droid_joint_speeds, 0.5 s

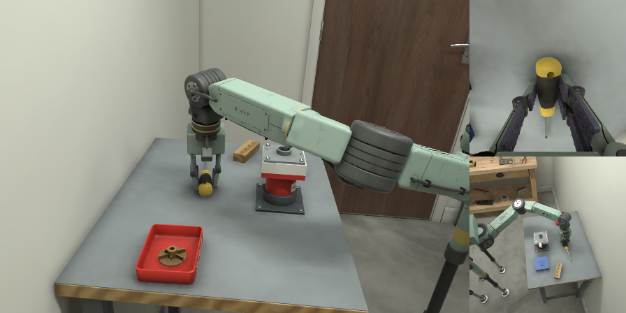R joints -26 109 91 76 65 86 -141, 800 -179 23, 0 -17 -99, 100 0 0, 32. Torso joints 494. Base. Camera 820 630 473, -10 -90 -43, -100 9 4

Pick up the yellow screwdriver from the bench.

[0.04, 0.11, -0.10, -0.09, -0.05, 0.10, 0.13, 1.00, 0.000, 0.000, 0.000, 0.000]
